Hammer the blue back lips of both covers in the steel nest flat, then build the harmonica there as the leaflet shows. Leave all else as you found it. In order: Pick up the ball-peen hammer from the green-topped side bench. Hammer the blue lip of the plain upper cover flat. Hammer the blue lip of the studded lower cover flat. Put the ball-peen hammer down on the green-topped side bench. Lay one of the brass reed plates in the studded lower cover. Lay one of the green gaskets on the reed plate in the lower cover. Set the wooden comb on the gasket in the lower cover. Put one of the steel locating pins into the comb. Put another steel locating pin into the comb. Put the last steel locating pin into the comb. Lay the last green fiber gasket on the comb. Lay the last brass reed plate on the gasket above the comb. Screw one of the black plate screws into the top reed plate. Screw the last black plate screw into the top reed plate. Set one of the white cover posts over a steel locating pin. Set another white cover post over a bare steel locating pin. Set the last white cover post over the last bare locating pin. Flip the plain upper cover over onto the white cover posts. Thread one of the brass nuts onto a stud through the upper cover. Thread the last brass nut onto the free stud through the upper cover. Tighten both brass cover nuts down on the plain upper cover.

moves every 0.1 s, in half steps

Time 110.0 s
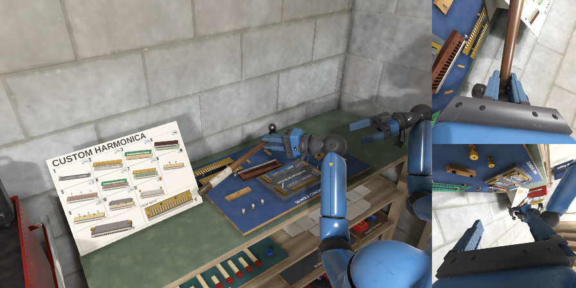C531 R625648506404527497503500400094e672694458 L540643493415517551476403492023e580688406

L502496496500502500500
L505518498493502501500
L516634503466500515500
L524712509450500527500
L504542502492500507500
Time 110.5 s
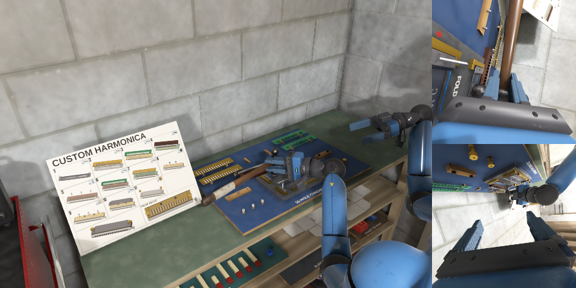C531 R625648506404527497503500400094e672694458 L543668494414518547487402513024e580698399

L484350492535500481500
L495468497504500495500
L518654504463500518500
L505538503493500506500
L486350493534502480500
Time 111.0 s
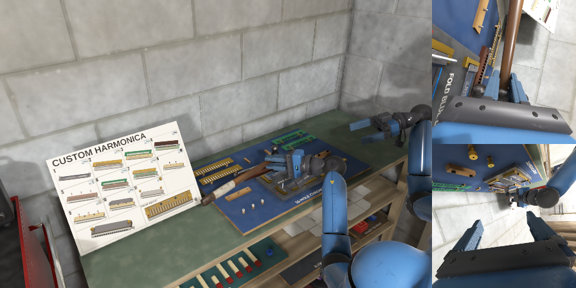C531 R625648506404527497503500400094e672694458 L542659493415518549482402505023e580697399

L495466497504500495500
L516652503465498519500
L505540503494500508500
L486350493535502481500
L495466497504500495500
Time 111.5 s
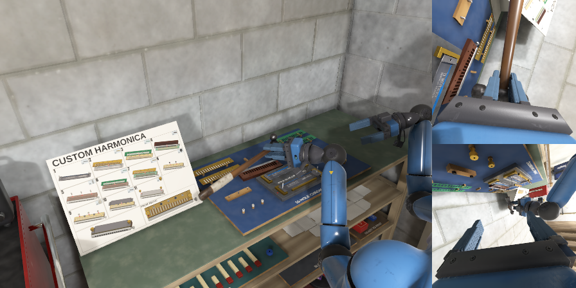C531 R625648506404527497503499400094e672694458 L541650493415518550479402500023e580693403

L516652503463500518500
L505540503492500507500
L486350493535500481500
L496468498506500496500
L516652503465500519500
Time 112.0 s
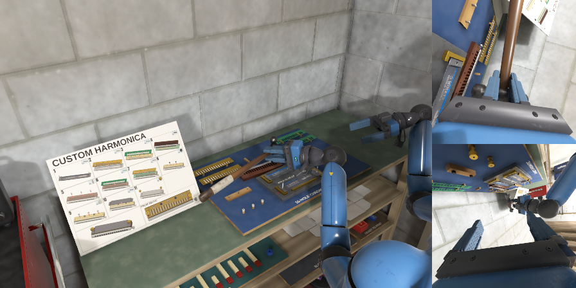C531 R625648506404527497503500400094e672694458 L542663493415520548483402510023e580693403

L504538502492500507500
L486350493534502480500
L495468497505500494500
L517652501465498519500
L506538501494500508500
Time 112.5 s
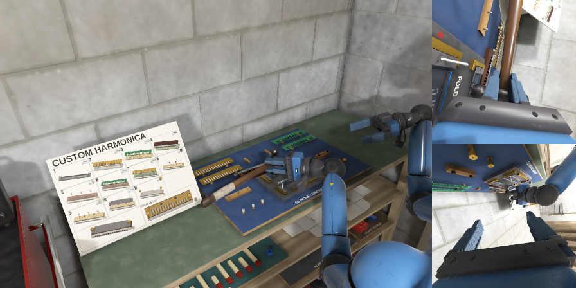C531 R625648506404527497503500400094e672694458 L543668493414519547486402514024e580698399

L486350493535502481500
L494466499504500495500
L516654503464500521500
L506538501494500508500
L486350493534500480500
